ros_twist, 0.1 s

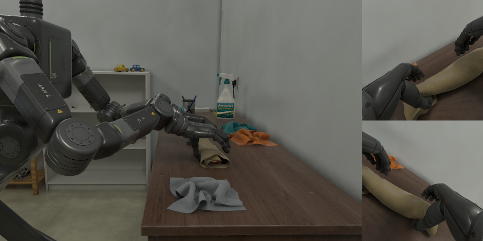R 573 -56 831, 39 15 -91, 91 7 41, 70, tips 17 6 124, 21 91 125, 4 90 126, -13 91 121, -28 92 108. L 570 102 828, 40 -20 -90, -91 -1 -40, 59, tips 17 -11 123, 21 -85 126, 4 -85 125, -12 -86 122, -28 -88 109. Base. Camera 429 -964 1108, 5 98 -18, 100 -4 1

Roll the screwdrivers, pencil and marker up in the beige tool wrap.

right_twist: {linear: {x: -0.015, y: -0.001, z: 0.009}, angular: {x: -0.02, y: 0.20, z: -0.01}}
right_gripper: {position: 0.094}
right_thumb: {thumb_x: -0.005, thumb_y: -0.010, thumb_z: 0.001}
right_index: {index_x: 0.000, index_y: 0.000, index_z: 0.000}
right_middle: {middle_x: 0.000, middle_y: 0.000, middle_z: 0.000}
right_ring: {ring_x: 0.000, ring_y: 0.000, ring_z: 0.000}
right_little: {little_x: 0.000, little_y: 0.000, little_z: 0.000}
left_twist: {linear: {x: -0.001, y: -0.009, z: -0.001}, angular: {x: 0.00, y: 0.19, z: 0.00}}
left_gripper: {position: 0.079}
left_thumb: {thumb_x: -0.017, thumb_y: 0.002, thumb_z: -0.005}
left_index: {index_x: 0.000, index_y: 0.000, index_z: 0.000}
left_middle: {middle_x: 0.000, middle_y: 0.000, middle_z: 0.000}
left_ring: {ring_x: 0.000, ring_y: 0.000, ring_z: 0.000}
left_little: {little_x: 0.000, little_y: 0.000, little_z: 0.000}
cmd_vel: {linear: {x: 0.000, y: 0.000}, angular: {z: 0.00}}
